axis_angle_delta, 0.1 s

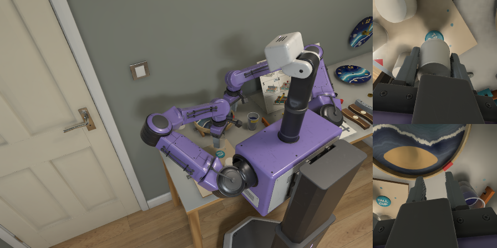R 489 -128 937, 7 2 -100, 18 -98 -1, 36. L 363 49 929, 0 0 -100, 49 -87 0, 51. Base. Camera -301 558 1842, 65 -34 -69, -54 -84 -10

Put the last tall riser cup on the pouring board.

right position: 4.2 -3.6 -0.1; rotation: -0.06 0.23 -0.97 10.8
left position: -0.6 -0.4 -2.4; rotation: -0.32 0.30 0.90 0.9; gripper: 4.9
